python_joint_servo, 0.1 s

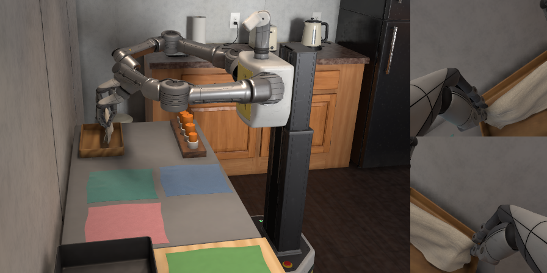R joints 83 65 -79 91 -115 56 -126, 725 -243 134, 8 0 -100, 100 0 8, 0, tips 17 43 134, 26 53 136, 5 53 134, -11 51 131. L joints 87 30 -69 78 -129 76 -111, 725 -39 133, 8 0 -100, -100 0 -8, 0, tips 17 -41 134, 26 -54 136, 9 -54 135, -11 -52 132. Torso joints 636. Base. Camera 728 1896 853, -21 -90 -38, -98 21 3
right.servo_j([1.455, 1.140, -1.382, 1.590, -2.008, 0.969, -2.191])
right.gripper.move(0.000)
right.move_thumb(0.017, 0.043, 0.134)
right.move_index(0.026, 0.053, 0.136)
right.move_middle(0.005, 0.053, 0.134)
right.move_ring(-0.011, 0.051, 0.131)
left.servo_j([1.517, 0.517, -1.204, 1.359, -2.246, 1.335, -1.945])
left.gripper.move(0.000)
left.move_thumb(0.017, -0.041, 0.134)
left.move_index(0.026, -0.054, 0.136)
left.move_middle(0.009, -0.054, 0.135)
left.move_ring(-0.011, -0.052, 0.132)
torso.move(0.636)
base.move(0.000, 0.000, 0.000)

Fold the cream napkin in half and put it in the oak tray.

right.servo_j([1.465, 1.156, -1.378, 1.623, -2.014, 0.985, -2.174])
right.move_thumb(0.022, 0.083, 0.112)
right.move_index(0.018, 0.030, 0.123)
right.move_middle(0.005, 0.043, 0.129)
right.move_ring(-0.011, 0.052, 0.131)
left.servo_j([1.530, 0.527, -1.204, 1.392, -2.245, 1.357, -1.927])
left.move_thumb(0.022, -0.080, 0.113)
left.move_index(0.019, -0.031, 0.124)
left.move_middle(0.006, -0.042, 0.129)
